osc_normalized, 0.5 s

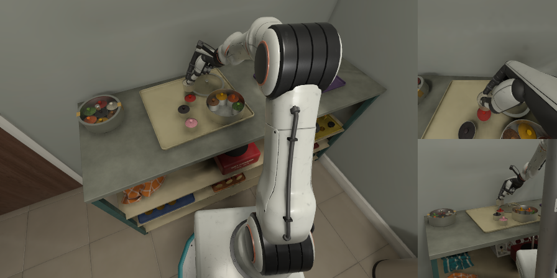R 748 184 142, -5 56 -82, 100 9 0, 0, tips 21 51 176, 23 80 178, 9 64 89, -14 60 80, -31 59 72. Camera 14 151 716, 56 -4 -82, -8 -100 0

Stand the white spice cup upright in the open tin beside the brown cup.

[-0.427, -0.453, -0.007, 0.002, -0.001, 0.399, 1.00, 0.000, 0.000, 0.000, 0.000, 0.000, 0.000, 0.000, 0.000, 0.000, 0.000, 0.000, 0.000, 0.000, 0.000, 0.000]
